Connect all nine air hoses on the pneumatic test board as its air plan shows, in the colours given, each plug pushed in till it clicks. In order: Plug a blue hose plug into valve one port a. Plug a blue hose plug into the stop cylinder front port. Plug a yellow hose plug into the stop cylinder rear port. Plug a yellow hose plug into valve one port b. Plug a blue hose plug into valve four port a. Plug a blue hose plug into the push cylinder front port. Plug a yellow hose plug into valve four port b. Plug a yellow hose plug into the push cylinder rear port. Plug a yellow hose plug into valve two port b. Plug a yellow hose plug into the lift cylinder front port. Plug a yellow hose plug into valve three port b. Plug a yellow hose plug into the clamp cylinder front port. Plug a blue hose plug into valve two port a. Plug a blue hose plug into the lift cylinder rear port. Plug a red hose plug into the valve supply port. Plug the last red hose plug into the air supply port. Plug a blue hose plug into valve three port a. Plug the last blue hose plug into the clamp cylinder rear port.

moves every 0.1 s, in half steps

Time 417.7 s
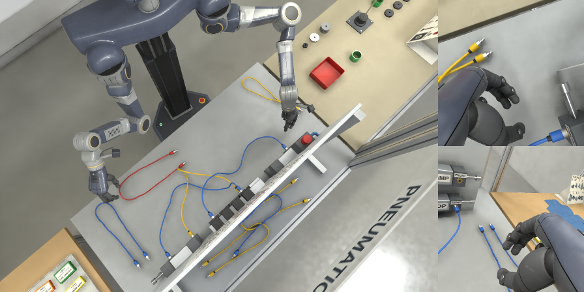C576 R397769269524594477490479403027t515526624i524568626m506568625r490541566l478539560e407787347 L583807348487577438443443441027t515475624i524432625m506432625r490460565l478461560e567730438

L520498560530492486500
L518500560530492486500e506472484
L518502562530490488500
L520502562532490488500
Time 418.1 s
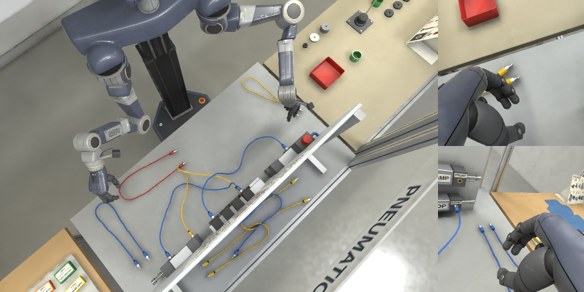C576 R397769269524594477490479403027t515526624i524568626m506568625r490541566l478539560e407787347 L588808362499590457443464426027t515475624i524432625m506432625r490460566l478461560e568724436

L522504560534490488500
L520508560532488490500
L520510560532488492500e502496476
L520510562534488492500e502496470
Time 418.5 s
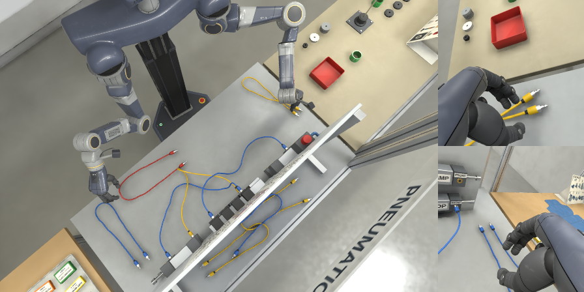C576 R397769269524594477490479403027t515526624i524568626m506568625r490541566l478539560e407787347 L593810376509598480448488416027t515475624i524432625m506432625r490460566l478461560e569723432

L518508556532488494500e502498468
L510504534520492496500e500504482
L504498512e500502490
Le500500494
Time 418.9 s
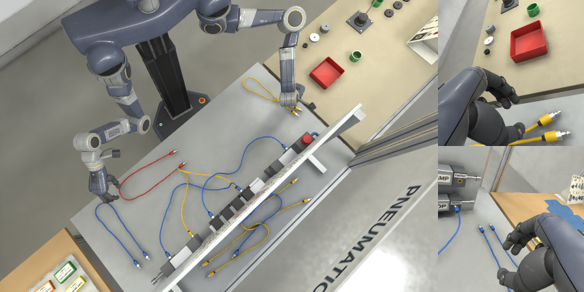C576 R397768269524594477490479403027t515526624i524568626m506568625r490541566l478539560e407787347 L596811385513599496452503412027t515475624i524432625m506432625r490460566l478461560e569722428

hold
L500502498t500496500i500504500m500504500
L510524492t500496499i500502499m500502499
L524546484t501486497i499507499m500507498r500499498l501500498
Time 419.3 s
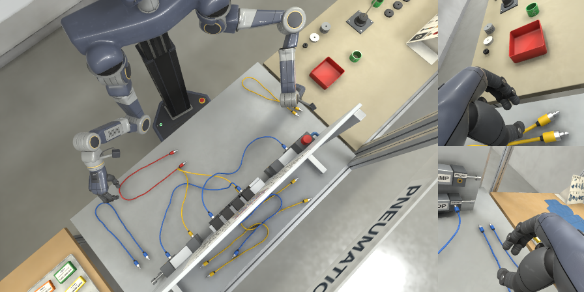C576 R397769269524594477490479403027t515526624i524568626m506568625r490541566l478539560e407787347 L597812384513599496452503412024t515473624i524434625m506434625r490460566l478461560e569724427

L528554480t500498500i500501500m500501500r501500500l501500500
L524554482t501489497i499506499m500506499r500500498l500500499
L514546490t500505502i500499501m500499502r500500501l500500501
L504538498t500495499i500503499m500503499r500500499l500500499e492526480
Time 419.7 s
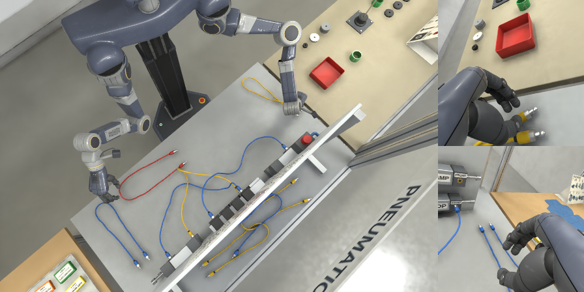C576 R397769269524594477490479403027t515526624i524568626m506568625r490541566l478539560e407787347 L603825380513599496453503412009t516463622i523439625m506439624r490460565l479461559e567733420

L500528500t499507502i501497501m500498501r500500501l500500501e494516484
L498518502e496514490
L498510502e498508494
hold
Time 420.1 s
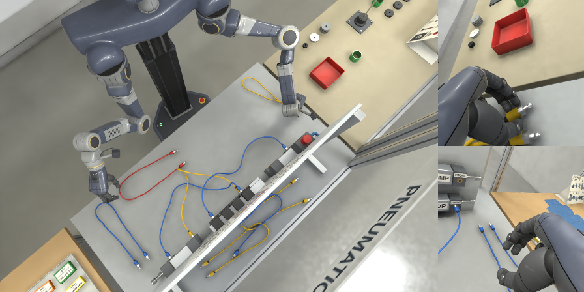C576 R397769269524594477490479403027t515526624i524568626m506568625r490541566l478539560e407787347 L603830380514599496452503412017t515469624i524437625m506438625r490460566l478461560e566736419

Lm500498501
Lt500502501
hold
L500500504m500498501
L500502506t501503501
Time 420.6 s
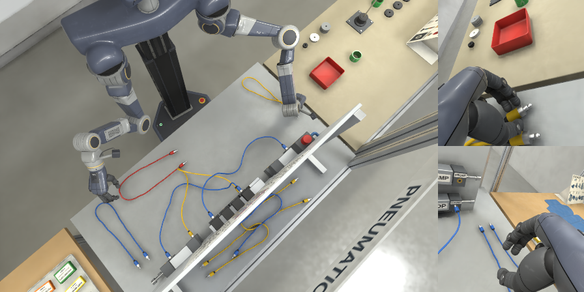C576 R397769269524594477490479403027t515526624i524568626m506568625r490541566l478539560e407787347 L603830380514599496452503412017t515469624i524436625m506437625r490460566l478461560e566735419

L500502506m500498501
L500502504500498500500t501502500m500498501
L500502504m500498501
hold
Lt500495500i500505500m500503501
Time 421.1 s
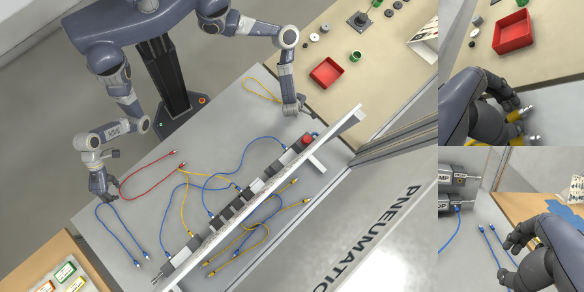C576 R397769269524594477490479403027t515526624i524568626m506568625r490541566l478539560e407787347 L603830381514599496453503412019t515471625i524436625m506437625r490460566l478461560e566735419

Lm500504500
Lt500494500i500506500m500505500
Lt500499500i500501500m500505500
Lm500505500
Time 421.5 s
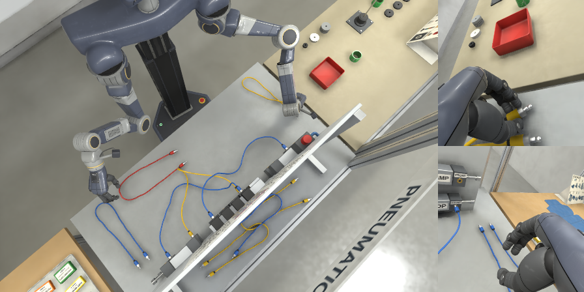C576 R397769269524594477490479403027t515526624i524568626m506568625r490541566l478539560e407787347 L604830381514599496453503412012t515468625i524440626m506441625r490460566l478461560e566735419

Lt501489497i499506498m500503498r500500499l501500499
Lt502479492i498511496m499506496r500500497l501500497
L496500500t503471489i497514495m499510495
L494486502t503473489m499511495r500500497l501500497
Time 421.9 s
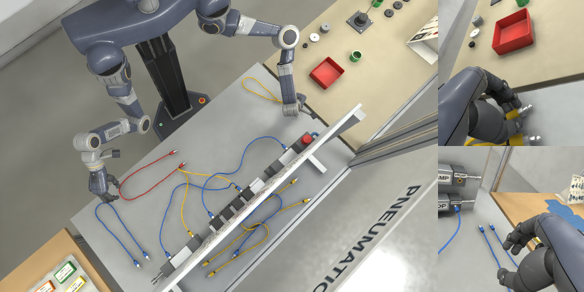C576 R397769269524594477490479403027t515526624i524568626m506568625r490541566l478539560e407787347 L603830381514599496453503412009t514466624i524441626m506441625r490460563l479461557e566735419

L492468506t503475490r500500497l501500497
L488444508
L484432510t504475490r500500497l500500498e510454524
L488454506r500499497l500500498e506466512
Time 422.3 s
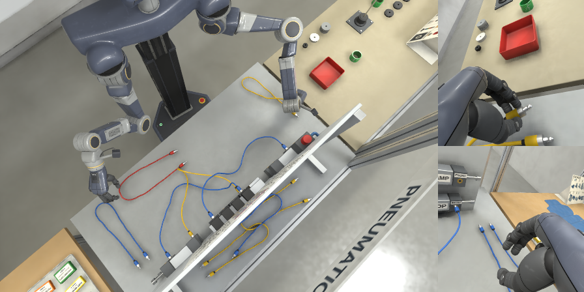C576 R397769269524594477490479403027t515526624i524568626m506568625r490541566l478539560e407787347 L601819382514599496453503412009t514465624i523441626m506441625r490460560l479461554e568728424

L496484502
hold
Lr500499498l500499499
L498500502
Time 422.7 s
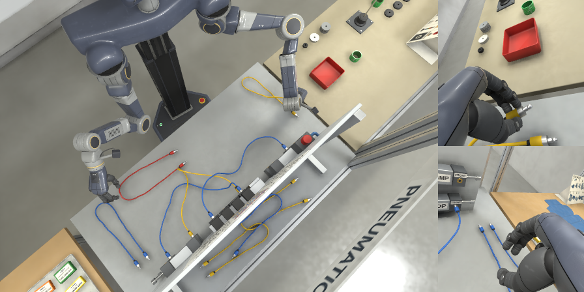C576 R397769269524594477490479403027t515526624i524568626m506568625r490541566l478539560e407787347 L601818382514599496453503412009t514465624i523441626m506441625r490459558l479461553e568727424

hold
L496498502r499499499l500499499
L496498502
hold
